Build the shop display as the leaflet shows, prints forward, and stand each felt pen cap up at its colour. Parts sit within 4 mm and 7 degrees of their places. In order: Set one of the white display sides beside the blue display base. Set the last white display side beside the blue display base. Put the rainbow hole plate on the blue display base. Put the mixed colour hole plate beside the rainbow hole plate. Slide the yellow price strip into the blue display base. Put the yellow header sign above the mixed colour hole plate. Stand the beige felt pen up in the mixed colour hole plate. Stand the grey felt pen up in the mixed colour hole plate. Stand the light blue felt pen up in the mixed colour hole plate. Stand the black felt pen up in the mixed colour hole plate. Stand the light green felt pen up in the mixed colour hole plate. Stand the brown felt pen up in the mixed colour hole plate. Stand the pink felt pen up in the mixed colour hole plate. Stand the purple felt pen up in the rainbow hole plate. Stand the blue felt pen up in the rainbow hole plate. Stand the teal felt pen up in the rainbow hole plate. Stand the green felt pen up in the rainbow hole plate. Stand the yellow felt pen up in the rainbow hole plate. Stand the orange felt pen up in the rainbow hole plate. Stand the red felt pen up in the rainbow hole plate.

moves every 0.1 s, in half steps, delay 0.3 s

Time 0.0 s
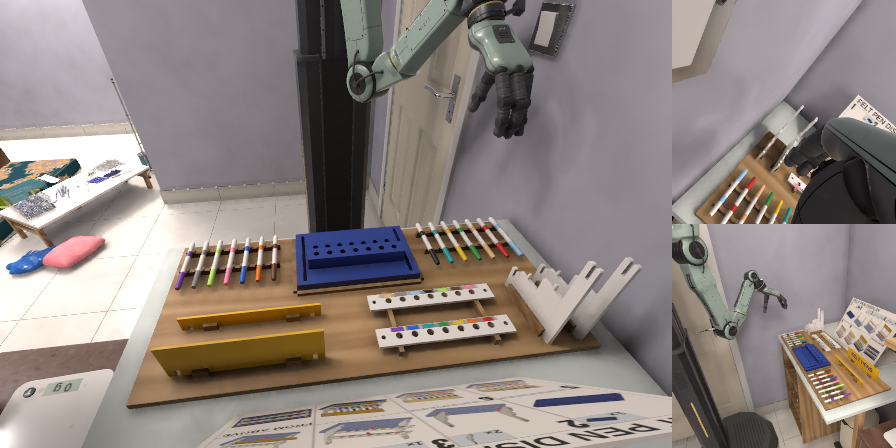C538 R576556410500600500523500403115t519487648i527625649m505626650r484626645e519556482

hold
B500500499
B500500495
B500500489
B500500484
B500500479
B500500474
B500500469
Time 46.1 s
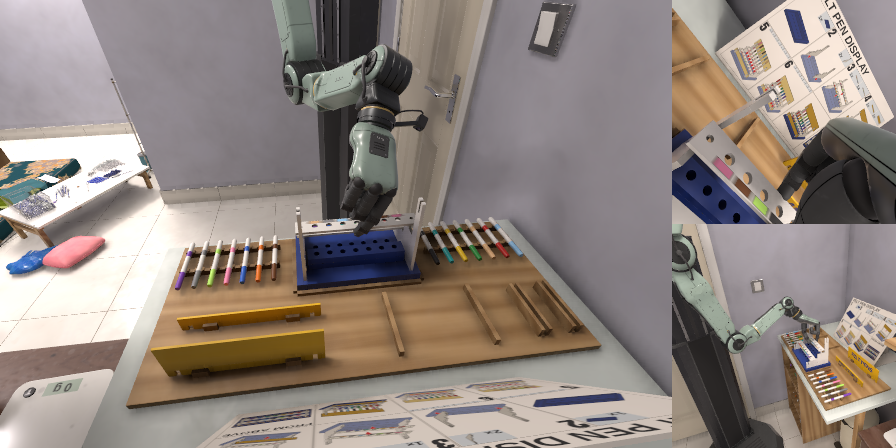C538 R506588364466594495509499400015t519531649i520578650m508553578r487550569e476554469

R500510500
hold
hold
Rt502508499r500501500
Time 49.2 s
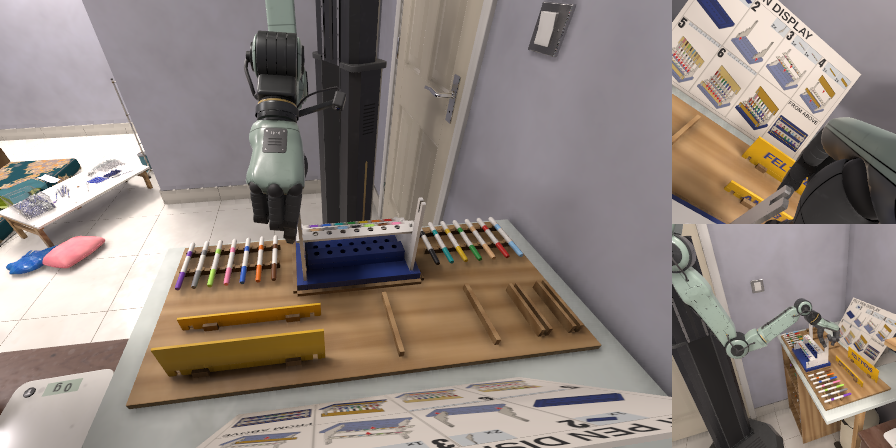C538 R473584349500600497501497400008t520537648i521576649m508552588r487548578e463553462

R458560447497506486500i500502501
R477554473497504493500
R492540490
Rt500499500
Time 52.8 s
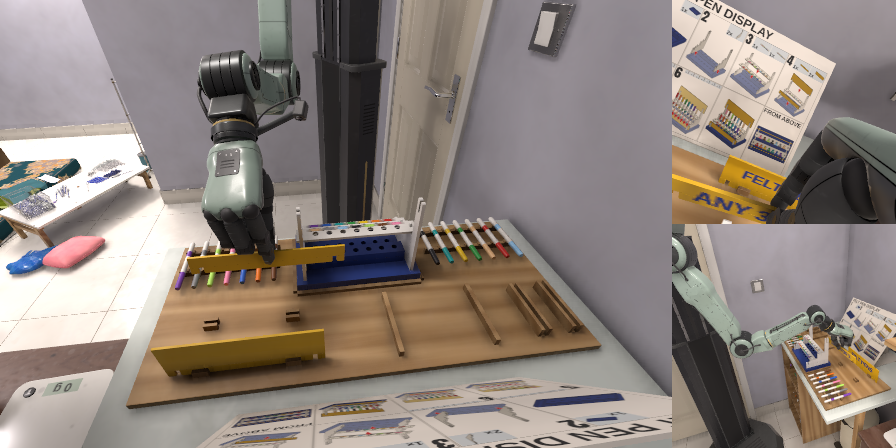C538 R473577340515598490495491401000t519545649i522563651m508553579r487549570e461552458

R559456563
R558488574
R554518580504500499500
R549544578506500498500
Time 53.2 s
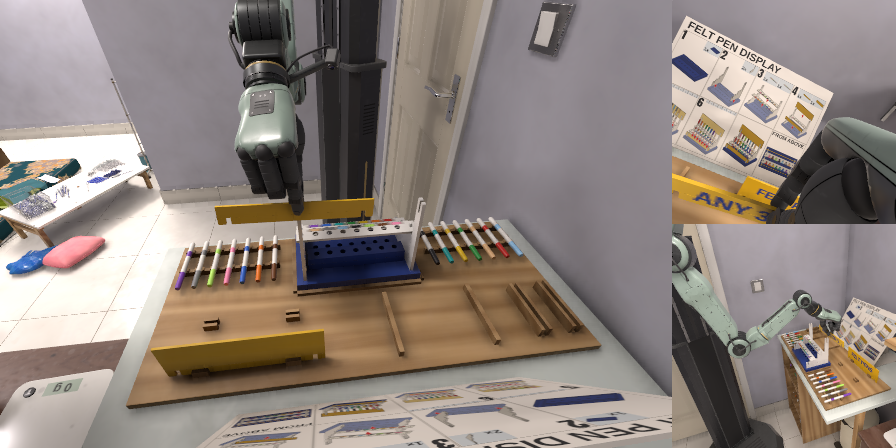C538 R485564352514598487494488401000t519545649i522563651m508553578r486551569e465553464

R542560572506500498500
R538568567506500498500
R537570563506498498500
R534572560505498496500
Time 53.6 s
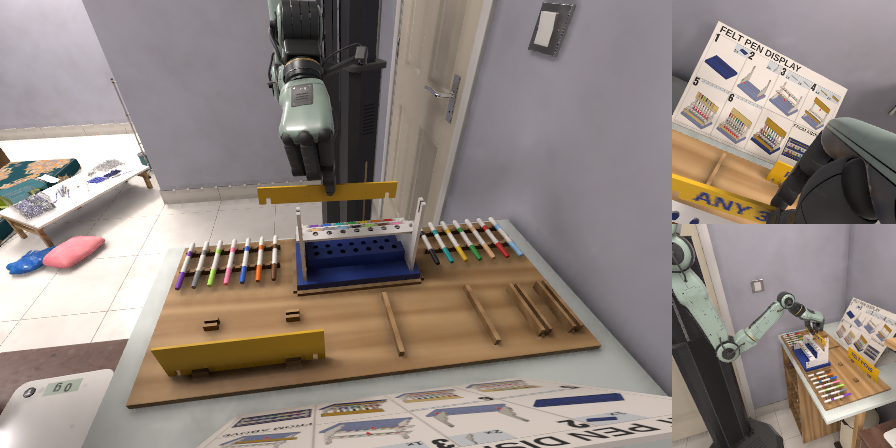C538 R495572369515598490494491401000t519545649i522563651m508553578r486551569e465557479

R529570553505500496500
R518560536
R508546516
R502528506
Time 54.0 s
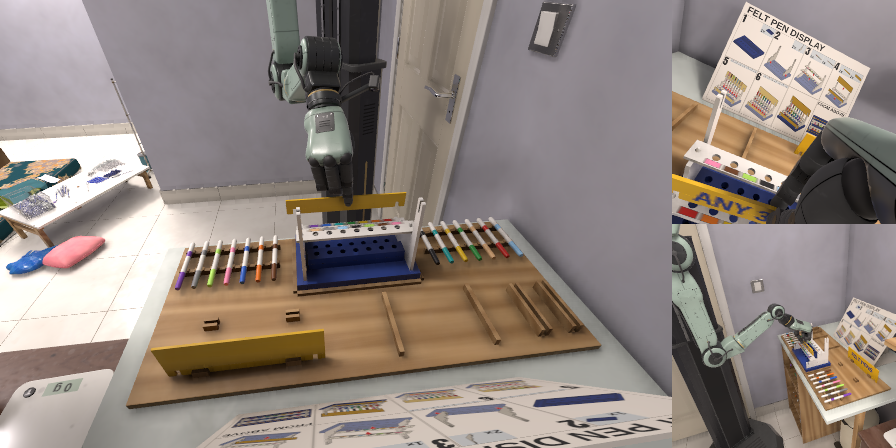C538 R503587382517598493494494400000t519545649i522563651m508553578r486551569e462558493

hold
hold
hold
R502500499499502498500
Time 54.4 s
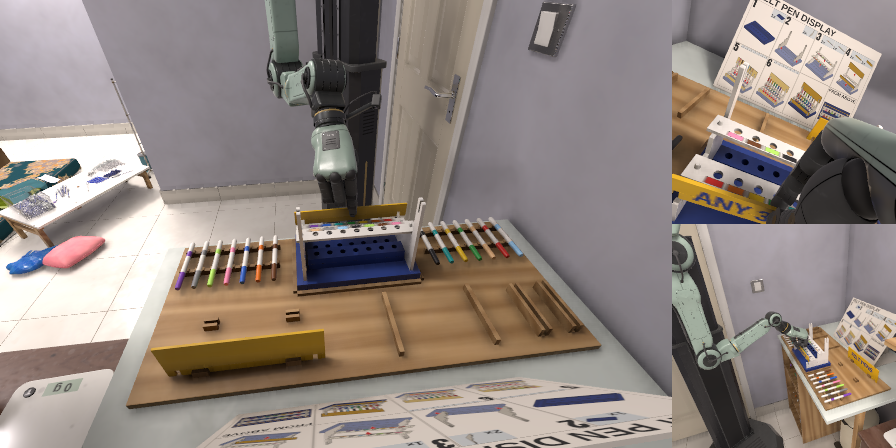C538 R504594384517598494494495400000t519545649i522563651m508553578r486551569e461558496

R501502497499504498500
R501506497
R501508497500502500500
R500510500
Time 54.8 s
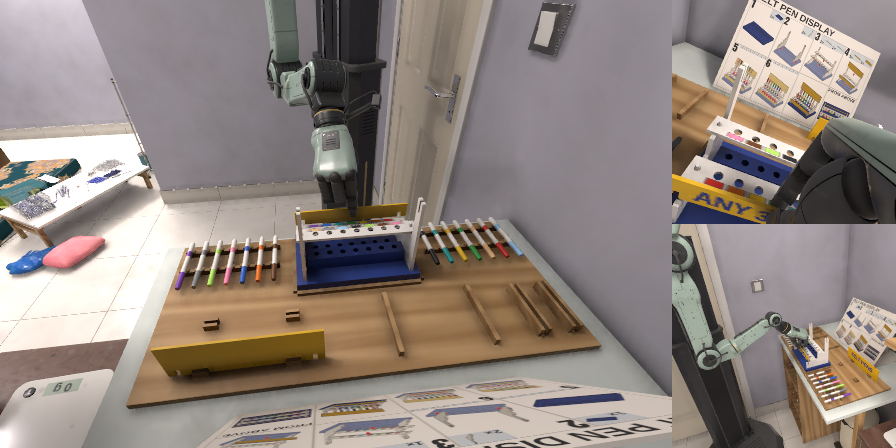C538 R504594384518598493493494400000t519545649i522563651m508553578r486551569e461558496

R498510501
R498508501
R500504500
hold
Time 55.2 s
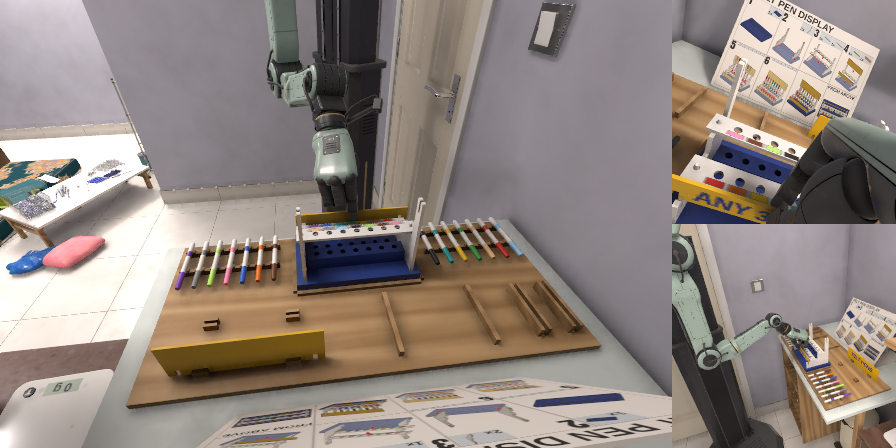C538 R504596384518598493492495400000t519545649i522563651m508553578r486551569e461558497

hold
Rt501505499i501496499
Rt500502500i500499500
R500498500t500499500i500501500
R500496500
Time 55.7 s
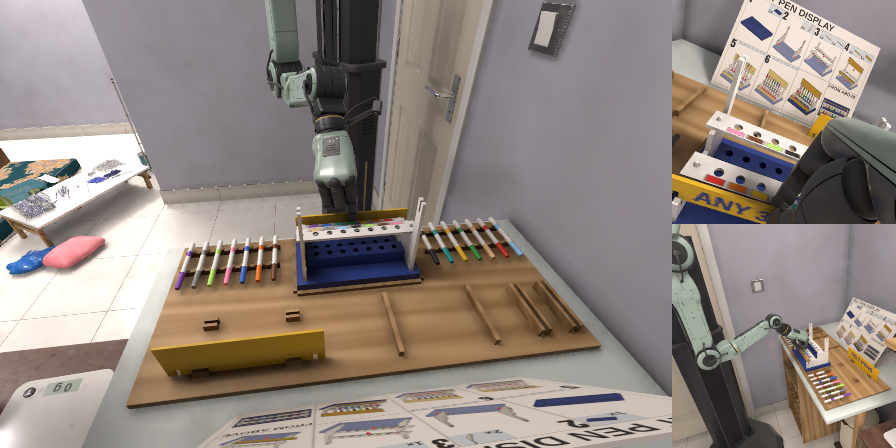C538 R504597384518598493492494401000t519544649i522563651m508553578r486551569e461558497

Rt500499499i500501500
Ri499503500
Rt500498499i499506500
Rt500495500i498514500m500499503r500499503
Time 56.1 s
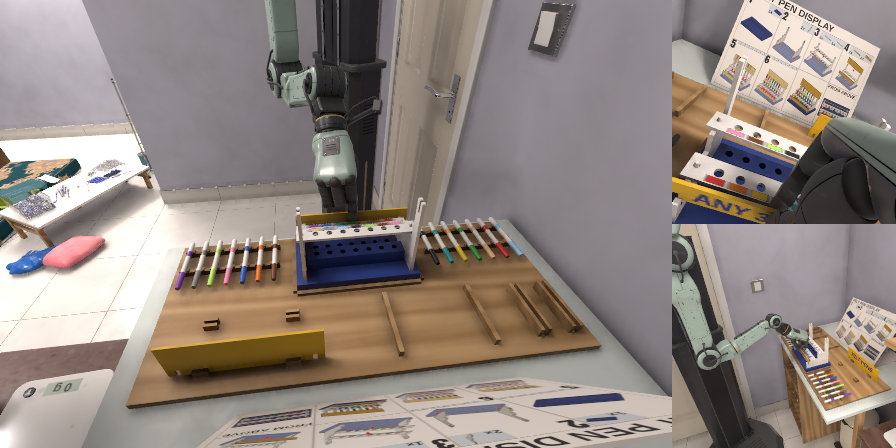C538 R504596384518598493492494400000t519541649i523562650m508553578r486551569e461558497

Rt501495500i497521500m500499507r500498506
Rt501497500i499513499m500499509r500499506
Rt501501500i500502500m500498505r501499506
Rt500503500i501495500m500499504r501499504
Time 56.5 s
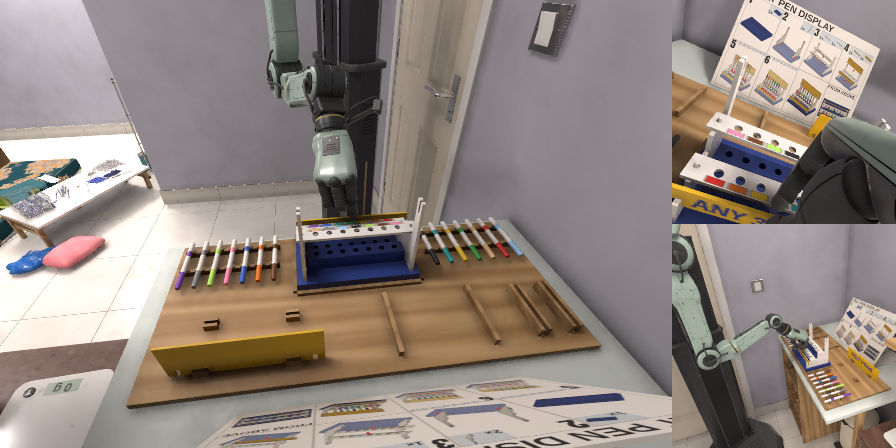C538 R504596384518598493492494400006t519537649i521572651m508553581r486550572e461558497

Rt500503500m500500503r500499503
Ri500497500m500501502
R500500504m500501502r500500501
R498498511t500501500m500501501
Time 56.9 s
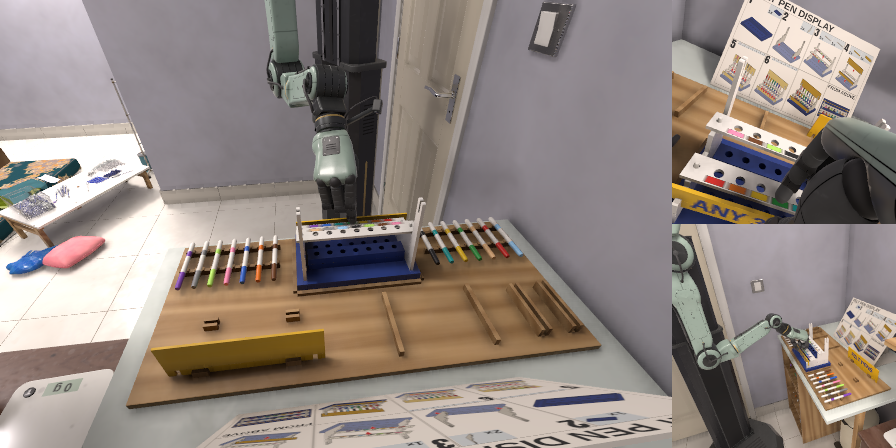C538 R504596383518598493492494400005t520539649i521574650m508551588r487549578e461558497

R498500518
R497502520
R498504516
R500508506
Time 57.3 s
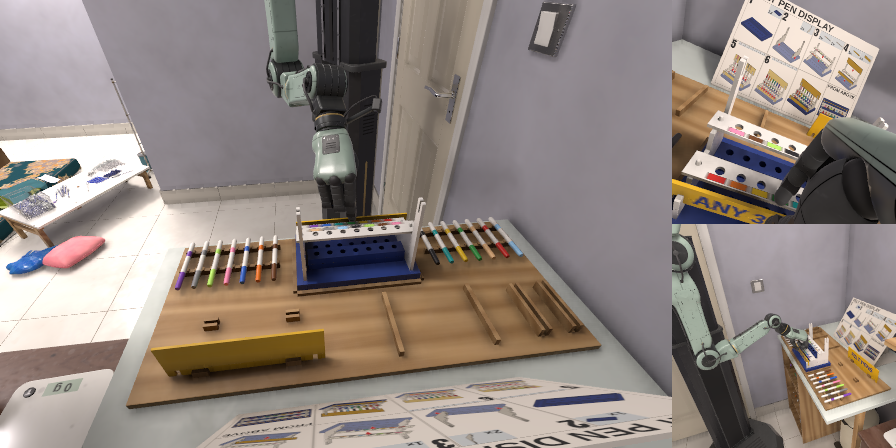C538 R504596386518598493492495400003t520540649i521572651m508552590r487549579e460558499

R498508501
R494504500
R491504499
R489504500
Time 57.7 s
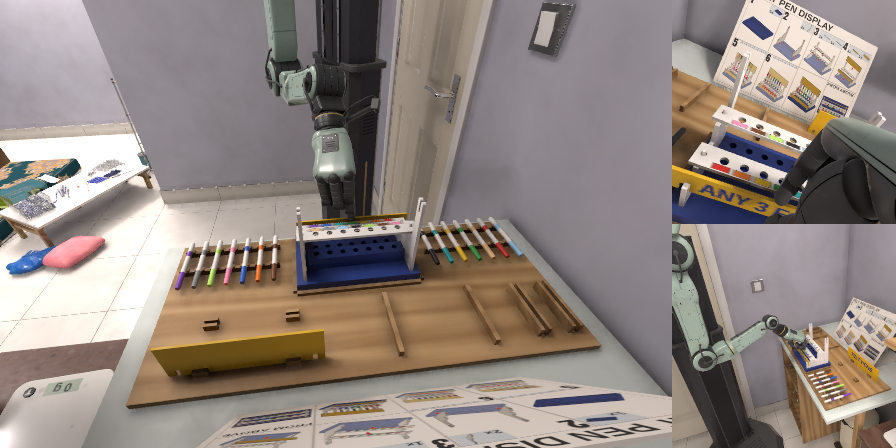C538 R504597388518598493492494401003t520540649i521572650m508552590r487549579e459558501

R492502501i500501500
R496494500
R499492498
hold
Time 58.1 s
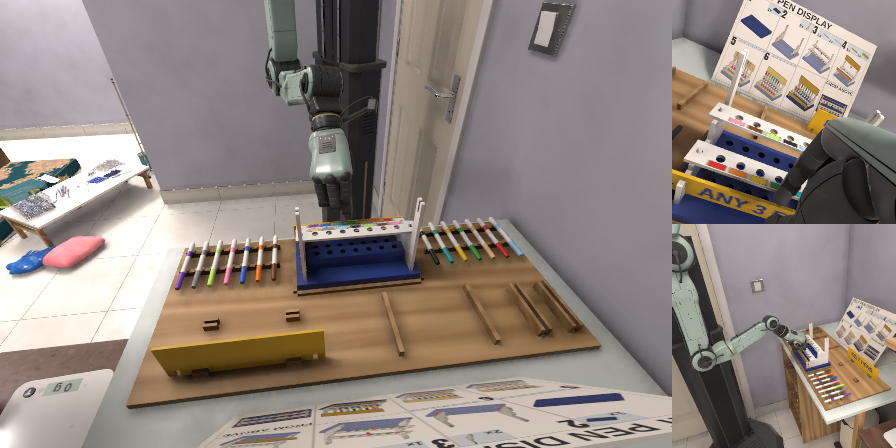C538 R502597388518598493492494400003t520540649i521572650m508553590r487549579e459558501

hold
hold
R497478503
R494456502
